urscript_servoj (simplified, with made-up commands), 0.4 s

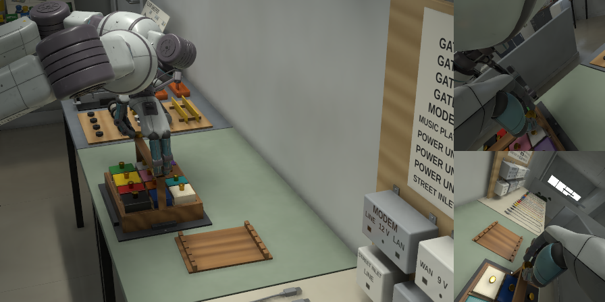R joints 150 26 -118 105 102 -107 164, 676 -133 1022, 0 0 -100, -8 -100 0, 16, tips 22 40 153, 34 76 155, 9 76 154. L joints 135 30 -102 87 129 -111 -131, 678 125 1020, 0 0 -100, 98 -17 0, 17, tips 22 -39 153, 34 -76 155, 9 -77 154. Torso joints 375. Base. Camera 364 -1605 1708, 29 87 -40, 95 -32 -2
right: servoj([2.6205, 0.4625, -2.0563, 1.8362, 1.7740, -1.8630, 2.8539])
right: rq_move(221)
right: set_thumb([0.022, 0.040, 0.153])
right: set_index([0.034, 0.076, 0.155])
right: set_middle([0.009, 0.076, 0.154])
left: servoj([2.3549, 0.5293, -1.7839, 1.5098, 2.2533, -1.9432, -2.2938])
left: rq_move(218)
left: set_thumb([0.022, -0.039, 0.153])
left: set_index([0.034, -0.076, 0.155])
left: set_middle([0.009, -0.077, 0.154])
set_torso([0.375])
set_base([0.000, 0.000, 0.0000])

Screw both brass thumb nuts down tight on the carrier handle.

right: servoj([2.6182, 0.4614, -2.0576, 1.8314, 1.7821, -1.8653, 2.8671])
right: rq_move(215)
right: set_thumb([0.022, 0.038, 0.153])
right: set_index([0.034, 0.078, 0.154])
right: set_middle([0.009, 0.078, 0.154])
left: servoj([2.3960, 0.5148, -1.8482, 1.5116, 2.2741, -1.9202, -2.3288])
left: rq_move(213)
left: set_thumb([0.022, -0.038, 0.153])
left: set_index([0.034, -0.077, 0.155])
left: set_middle([0.009, -0.078, 0.154])
set_base([0.000, 0.000, 0.0003])
